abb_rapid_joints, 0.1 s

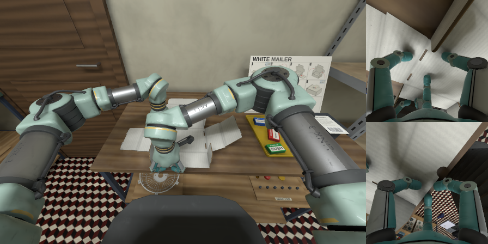R joints 100 3 -104 113 -120 92 84, 379 56 6, 14 0 -99, -99 1 -14, 27, tips 0 -21 133, 17 13 133, -17 13 133. L joints 89 24 -89 86 -127 109 -2, 543 100 14, 1 0 -100, 87 -50 1, 65, tips 0 41 143, 35 -21 143, -34 -20 143. Torso joints 251. Base. Head 1 42. Camera 105 0 474, 75 1 -66, 1 -100 0
T_ROB_R: MoveAbsJ [100.5,3.0,-103.7,113.4,-120.5,91.5,83.9], vmax, fine, tool0;
T_ROB_R: g_MoveTo 26.5;
T_ROB_R: Set_thumb [0.0,-20.7,133.0];
T_ROB_R: Set_index [16.9,13.2,133.3];
T_ROB_R: Set_middle [-17.3,13.1,133.2];
T_ROB_L: MoveAbsJ [88.8,23.6,-89.0,86.4,-126.6,109.5,-2.5], vmax, fine, tool0;
T_ROB_L: g_MoveTo 65.3;
T_ROB_L: Set_thumb [0.0,41.3,142.8];
T_ROB_L: Set_index [35.3,-20.9,142.9];
T_ROB_L: Set_middle [-34.5,-19.7,142.9];
Set_torso [250.5];
Set_base [0.0,0.0,0.0];
Set_head [0.6,41.6];

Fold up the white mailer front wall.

T_ROB_R: MoveAbsJ [102.3,2.7,-103.6,114.0,-121.9,92.1,84.8], vmax, fine, tool0;
T_ROB_R: g_MoveTo 24.5;
T_ROB_R: Set_thumb [0.0,-19.6,133.0];
T_ROB_R: Set_index [18.4,9.6,133.2];
T_ROB_R: Set_middle [-18.5,9.7,132.9];
T_ROB_L: MoveAbsJ [86.7,24.3,-89.3,87.2,-127.6,107.5,-2.0], vmax, fine, tool0;
T_ROB_L: g_MoveTo 83.5;
T_ROB_L: Set_thumb [0.0,41.4,142.7];
T_ROB_L: Set_index [45.5,-20.0,146.3];
T_ROB_L: Set_middle [-43.8,-34.8,146.1];
Set_base [0.1,0.1,0.0];
